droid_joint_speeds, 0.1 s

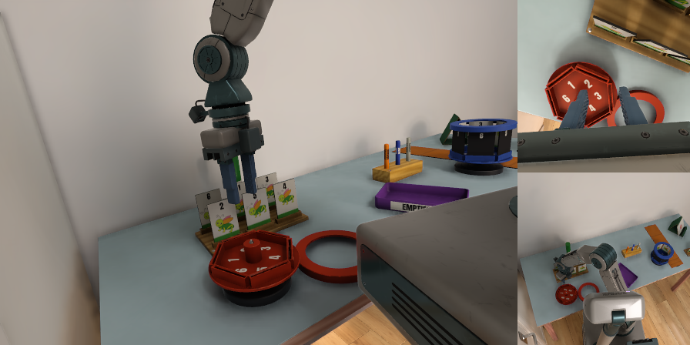R joints -34 29 13 116 -11 36 13, 383 313 141, 0 -1 -100, 66 -75 1, 41. Torso joints 522. Camera -104 379 311, 94 -20 -27, -24 -96 -12

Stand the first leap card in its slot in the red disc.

[0.53, 0.26, 0.34, -0.58, -0.29, 0.42, -1.54, 0.63, 0.000]
